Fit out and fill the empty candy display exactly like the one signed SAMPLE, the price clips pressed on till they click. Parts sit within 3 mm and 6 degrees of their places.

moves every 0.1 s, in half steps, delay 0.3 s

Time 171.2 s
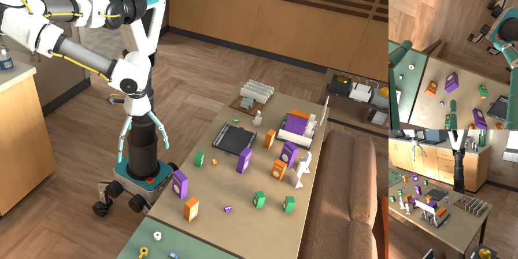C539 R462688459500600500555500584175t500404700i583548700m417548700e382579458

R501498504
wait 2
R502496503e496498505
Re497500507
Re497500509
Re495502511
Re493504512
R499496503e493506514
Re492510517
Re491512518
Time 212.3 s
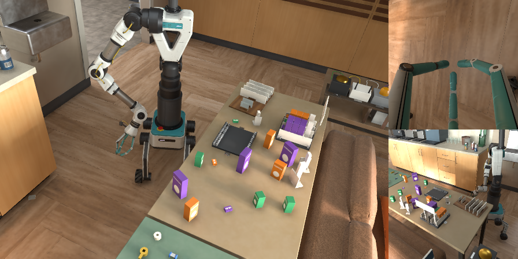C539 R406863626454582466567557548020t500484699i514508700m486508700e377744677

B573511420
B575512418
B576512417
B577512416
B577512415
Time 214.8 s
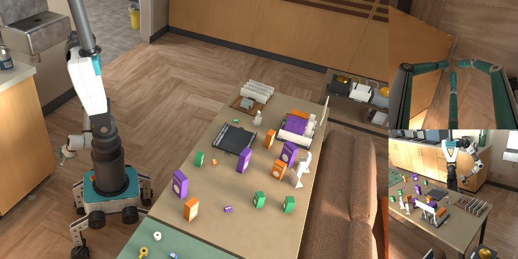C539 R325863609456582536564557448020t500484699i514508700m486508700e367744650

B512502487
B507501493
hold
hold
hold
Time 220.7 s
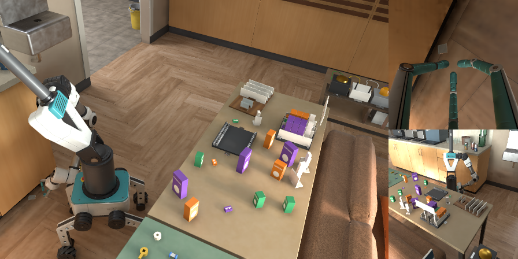C539 R296917590448582525574557465020t500484699i514508700m486508700e362805639

Rt500576471i486498508m511492508
Rt500546476i490497502m511493502
Ri493497499m505497500
Rt500505496i497499500m503500500
Rm504501500
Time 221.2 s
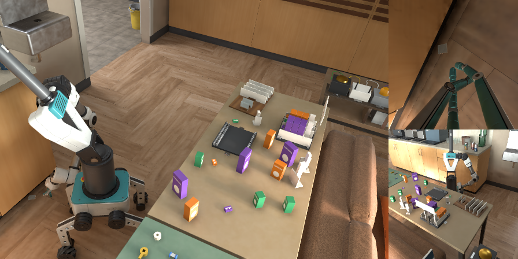C539 R296917589448582525574557465044t500569681i502508713m493502713e362806639

Ri498498500m504501500
Ri496497499e482500507
Rm503500500e467498511
R499498502499500502500e457496515
R491506513489506505500e463490523
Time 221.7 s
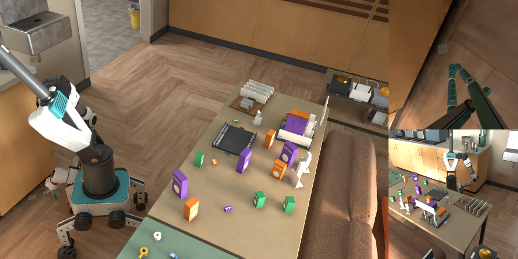C539 R296917589448582525574557465048t500579673i500509713m497498713e362806639

R478516526476514509500e475482531
R466524540463522513500
R460528548457526515500
R459530549454526516500
R459530549452528515500
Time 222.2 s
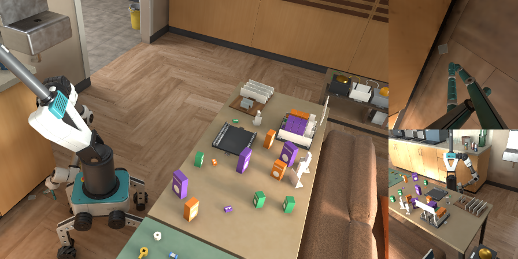C539 R294918591447582521571557458048t500579673i498508713m499497713e356803644

R464532543455532514500
R471536533458538517500
R479540525460542518500
R482542521461546519500
R482542521461546519500
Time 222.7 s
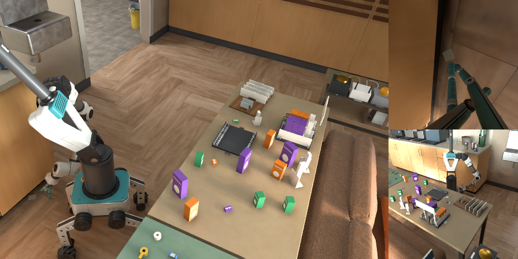C539 R285924599441580508554546430048t500579673i498508713m499497713e356800648

R481542519463546517500
R479540522467538518500
R475540524473530520500
R471540526480522520500
R468538526483518520500
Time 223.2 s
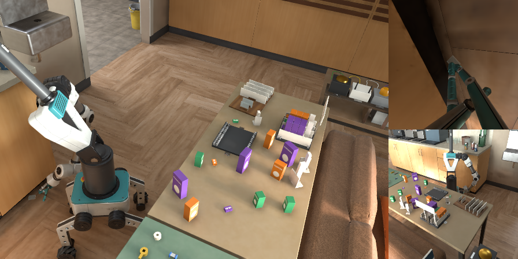C539 R281932603433574506525531408048t500579673i498508713m499497713e357805641

R473528520488512516500
R483516513493508510500
hold
hold
R500498500
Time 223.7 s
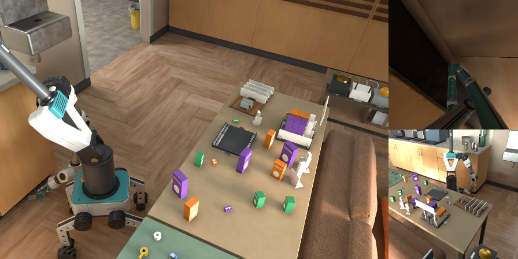C539 R275939608425566507509521403048t500579673i498508713m499497713e350810632

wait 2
R496498502
R490502507500500503500
R483504510
R480504510499500504500
R481504509
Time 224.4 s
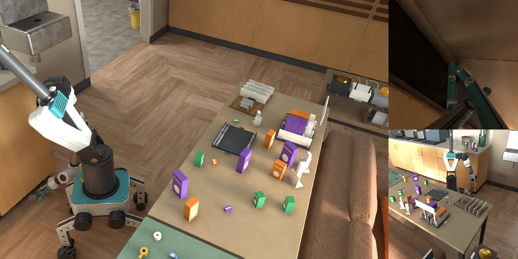C539 R274940609425566508507520402048t500579673i498508713m499497713e350810632

R482504504500500503500
R482504501500500503500
R481504499
R485502494
R487500488
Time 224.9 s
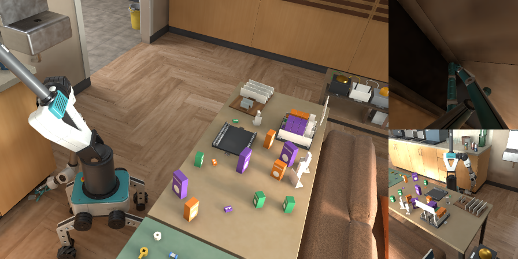C539 R271941610423564507507520402048t500579673i498508713m499497713e347811630

R487500483i498497499
R489498482
R493498480500500497500
R498496479500500493500i499498500
R503494475500500490500
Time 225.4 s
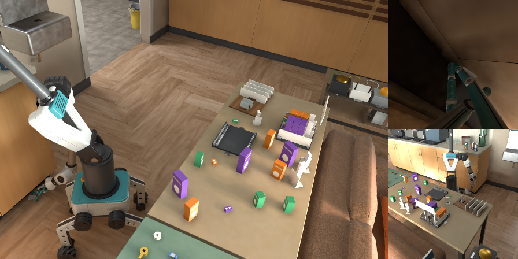C539 R267942609423563507507520402048t500579673i497507713m499496713e345812627

R506494475499500487500
R507494473499500487500
R511494471499500487500
R514494471498500489500i500498500
R515492469498498489500
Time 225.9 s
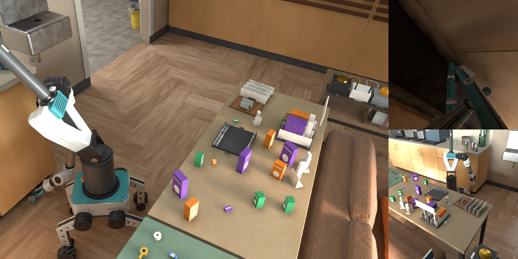C539 R267942604426567507508519402049t500579673i496507713m498495713e347812628

R514492471497498488500i500498499
R516494472498498486500i501498499
R514494473499500487500i500498500
R516494475499500487500
R515494479i499498500
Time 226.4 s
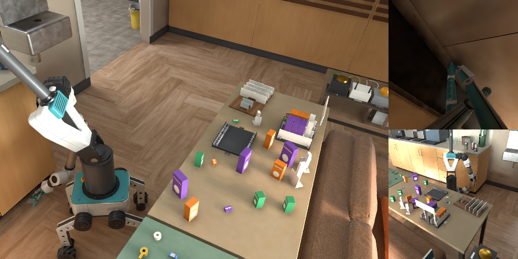C539 R270942599432573506510518402049t500579673i496507712m498495712e350811629

R509496487499500494500
hold
hold
Ri500499500
hold
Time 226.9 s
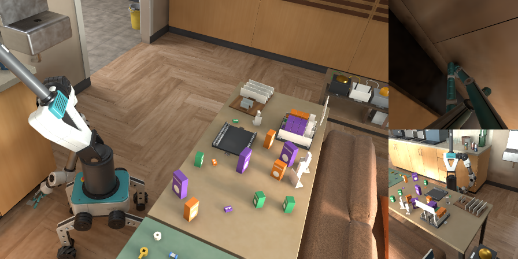C539 R273941595437578506511516402049t500579673i496507712m499495712e353811629

hold
Ri500498500
R499498502
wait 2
Ri500497499e486500505
Re469496512
Ri500496499e454494519
Ri500496500e443492520
Ri499495500e440490518
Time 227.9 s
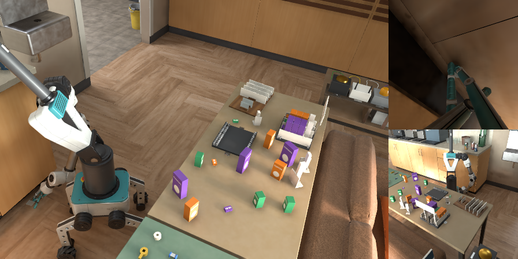C539 R273942595437578506511516402049t500579673i496507712m499495712e352811630

Ri499497500e437490516
Re436490513
Re436490510
Re436490506
Re437488501
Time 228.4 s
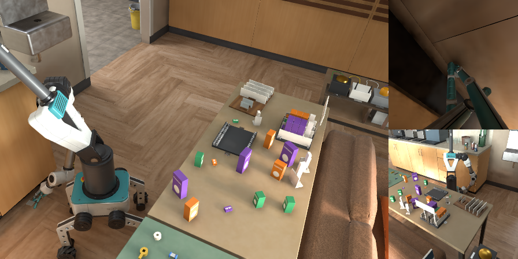C539 R273941595437578506511516402049t500579673i496507713m499495712e341809633

Re435488497
Re438488494
R499494504499504502500
R498490506495510504500
R500488507494514505500i500498500
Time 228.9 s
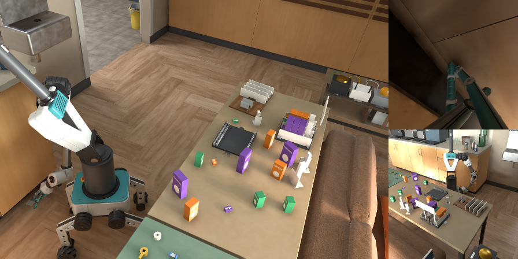C539 R273941595437578506511516402049t500579673i496507713m499495712e329807634

R498486506492516507500
R490490500492516511500
R480496493491516516500
R469500488489514519500
R465504484490514520500
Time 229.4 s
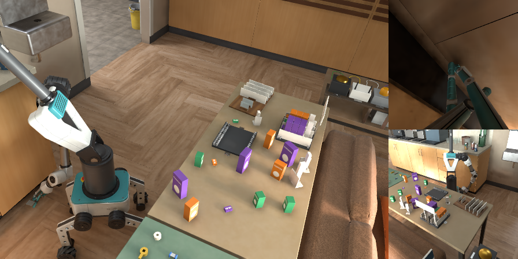C539 R273940596436576507504513401049t500579673i497508713m500496712e327806634

R462504484490514520500
R463506483490514520500
R469510488
R477514491495506506500
R496510492496502495500
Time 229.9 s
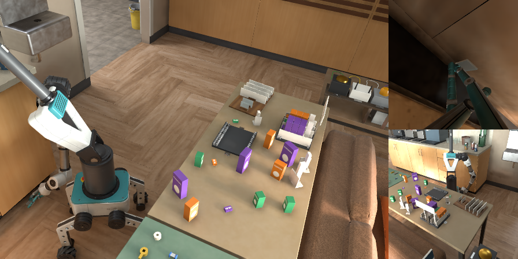C539 R266940594428568509493506400048t500579673i497508713m500496712e329811625

R513502489498502486500e489492515
R528496488497500480500
R536494484497500478500
R538492486497500478500
R538492486497500478500i501497500
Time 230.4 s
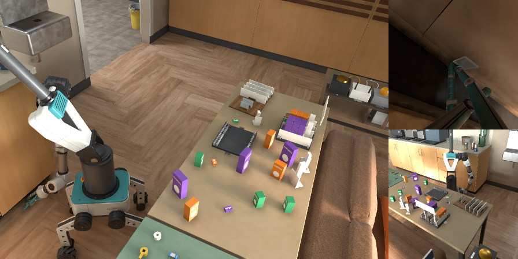C539 R264942592428568510489503401049t500579673i496507713m499496712e328811623

R537492487497500478500
R537492487498500479500i501496500
R535492486498500479500i502496500
R535494486498500479500
R537494487498500476500i502495499
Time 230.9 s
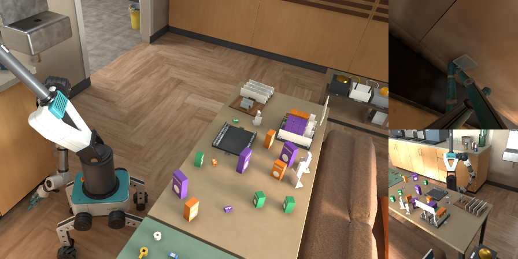C539 R272942589438578508489502401050t500579673i495507712m498495713e327808630

R539494484496500475500i503495500
R541492485496500475500i503495500e485486521
R543492482496500475500
R545494483497500473500i503495500
R543494485497500473500
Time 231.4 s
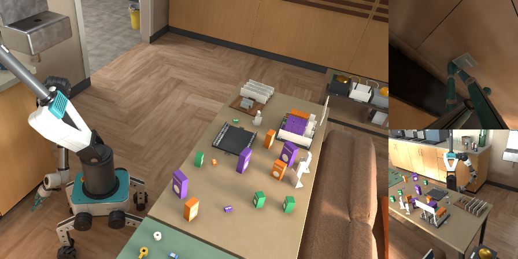C539 R280941586451587507490502401050t500579673i495506712m498494712e327806635

R531494488
R519496491
R510498497499500494500i502495500
hold
hold
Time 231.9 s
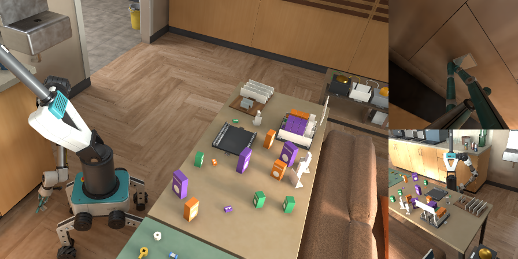C539 R288941583464593505490501401049t500579673i496505712m499494712e325804637

hold
R499490502
R496482502
R495470504i501496500
R494464501i499499500
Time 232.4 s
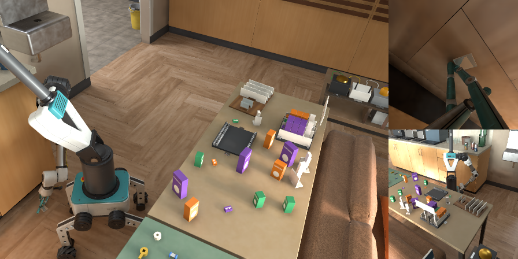C539 R289941583467594504490501401049t500579673i496505712m499494712e324804638

R498470499i498500500
hold
R500490500
hold
R500496500
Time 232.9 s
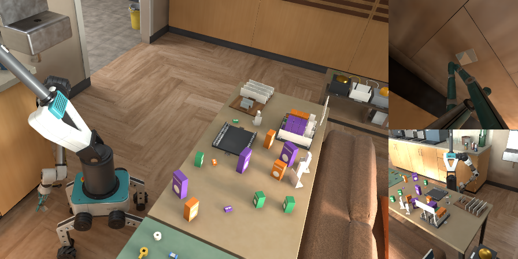C539 R288936583467594505490501401049t500579673i497508713m500496712e323802641

hold
B499501500
B492505500
B479512500
B466520499
B460524499
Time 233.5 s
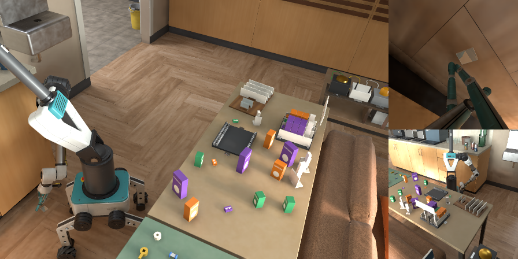C539 R289936583467594504490501401049t500579673i497508713m500496712e324801641

B462523500
B471517500
B485508500
hold
hold
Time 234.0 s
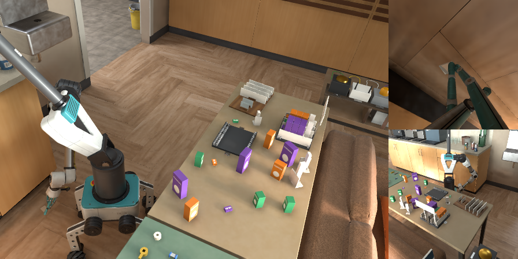C539 R307935575467594505490501401049t500579673i497508713m500496712e343801632

hold
hold
hold
R492496501500500497500 B500500500
R483494503499500492500
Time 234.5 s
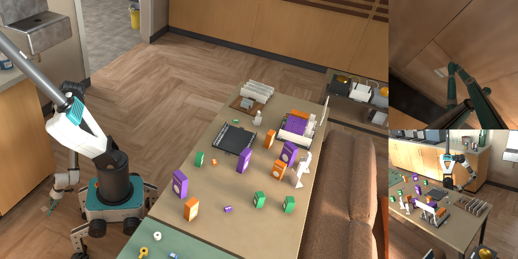C539 R309936575467594504490501401049t500579673i497508713m500496712e344801633

R467492508497502483500
R453490510497502478500
R439486512497504470500
R431486514496504465500
R428484514494504464500
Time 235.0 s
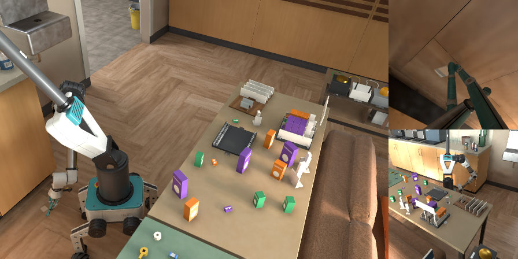C539 R307935575470595504490501401049t500579673i497508713m500496712e342800633

R435486512495504466500
R447486508496504472500
R459488505498502479500e443478480
Re462486485
hold
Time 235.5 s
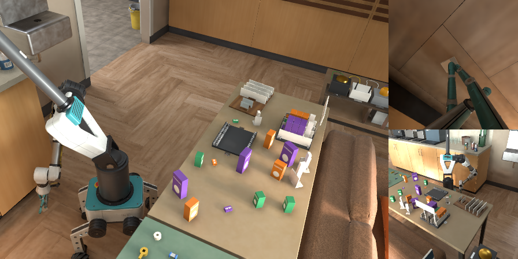C539 R295934578492600501487500401049t500579673i497508713m500496712e326793633

hold
hold
R500498500
hold
Rt500499501i499498500m500503500
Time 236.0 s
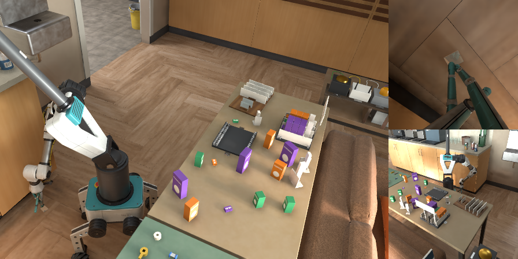C539 R291933578500600501487501401049t500579673i497508713m500496712e321791631

Rt500477517i512504501m487511502
Rt500432537i541518501m460527502
Rt500389536i562529495m440538496
Rt500365510i569533486m435539486
Rt500398490i548524485m454527485
hold
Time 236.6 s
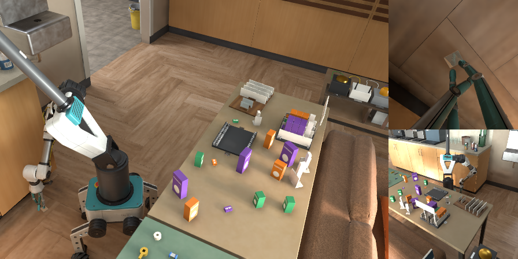C539 R291933578500600501487501401050t500508710i535524714m463521714e321791631

Rt500481493
hold
Rt500500499i497498500m502499500
Rt500508499i492495500m507496500
Rt500512500i489493500m510494500
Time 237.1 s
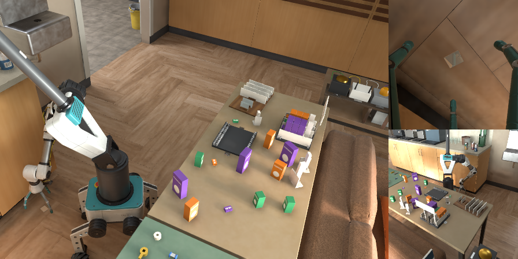C539 R291933578500600501487501401175t500404700i583548699m417548699e321791631

Rt500512500i490494500m510494500
Rt500512500i490494500m510494500
Rt500512500i490494500m510494500
Rt500512500i489494500m510494500
Rt500512500i489494500m510494500
Rt500512500i489494500m510494500
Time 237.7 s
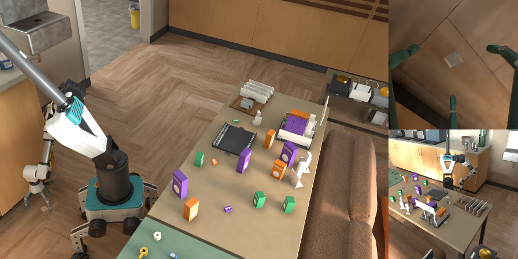C539 R291933578500600501487501401142t500423700i566538699m433539700e321791631

Rt500512500i489494500m510494500
Rt500512500i489494500m510494500
Rt500512500i490494500m510494500
Rt500512500i490494500m510494500
Rt500512491i490494490m511494497
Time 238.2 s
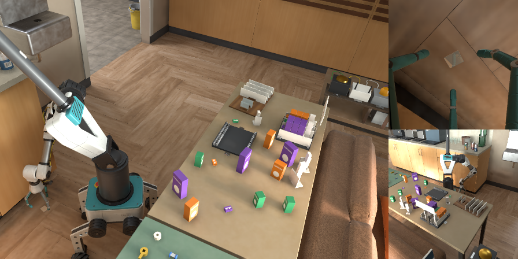C539 R291933578500600501487501401102t500443700i549528699m449529700e321791631

Rt500512480i490494481m511494487
Rt500512470i490494471m510494477
Rt500504487i497498487m509495473
Rt500504489i498498488m502499487
Rt500501499i500500499m499501502
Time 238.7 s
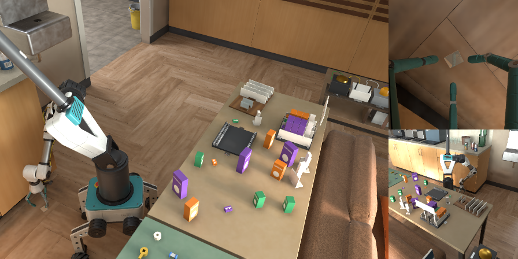C539 R291933578500600501487501401059t500464684i530518684m468518691e321791631

Rt500508494i491495495m506497503
Rt500500498i499500498m502499494
Rt500505498i494497497m507496495
Rt500497500i504502499m498501495
Rm498501498
